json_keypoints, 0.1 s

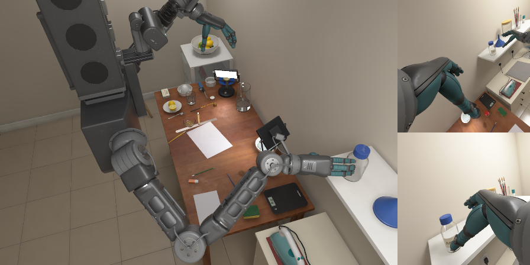R 670 -428 1583, 84 24 -49, 47 -77 43, 96, tips 15 -12 123, 21 106 124, 4 106 125, -13 107 122. L 446 82 1759, 8 -19 -98, -92 36 -15, 96, tips 15 12 123, 21 -106 124, 4 -106 125, -13 -107 122. Base. Camera 134 -934 2388, 14 68 -72, 96 -26 -7
{"right": {"points": [569.3, -456.6, 1641.5, 642.8, -383.0, 1558.3, 697.1, -472.8, 1607.6], "thumb": [15.0, -12.0, 123.1], "index": [21.1, 105.7, 124.2], "middle": [4.0, 106.3, 125.3], "ring": [-12.5, 106.7, 121.6]}, "left": {"points": [436.9, 105.5, 1876.2, 392.9, 103.2, 1750.4, 499.8, 61.3, 1767.3], "thumb": [15.0, 12.0, 123.1], "index": [21.1, -105.6, 124.2], "middle": [4.0, -106.2, 125.3], "ring": [-12.6, -106.9, 121.5]}, "base": [0.0, 0.0, 0.000]}

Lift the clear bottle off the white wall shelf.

{"right": {"points": [594.6, -457.3, 1631.8, 675.5, -379.4, 1560.0, 711.9, -488.3, 1576.5], "ring": [-12.6, 106.7, 121.6]}, "left": {"points": [436.9, 105.6, 1876.4, 393.0, 103.3, 1750.6, 499.8, 61.4, 1767.5]}}
